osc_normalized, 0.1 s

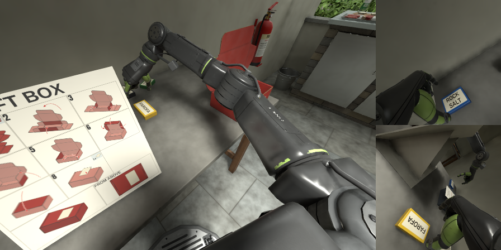R 627 -29 106, 32 11 -94, -31 95 0, 54, tips 15 -1 124, 15 94 126, 6 43 74, -10 40 66, -21 39 59. L 612 449 109, 1 0 -100, -91 -41 -1, 52, tips 15 -1 124, 15 -92 126, 6 -44 74, -10 -40 66, -22 -39 59. Base. Camera 97 -28 426, 64 -26 -72, -38 -93 0

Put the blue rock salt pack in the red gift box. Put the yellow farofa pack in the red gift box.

[0.014, -0.015, -0.116, 0.000, 0.000, 0.000, -0.14, 0.000, 0.000, 0.000, 0.000, 0.000, 0.000, 0.000, 0.000, 0.000, 0.000, 0.000, 0.000, 0.000, 0.000, 0.000, 0.007, -0.010, -0.114, 0.000, 0.000, 0.000, -0.09, 0.000, 0.000, 0.000, 0.000, 0.000, 0.000, 0.000, 0.000, 0.000, 0.000, 0.000, 0.000, 0.000, 0.000, 0.000, 0.000, 0.000, 0.000]
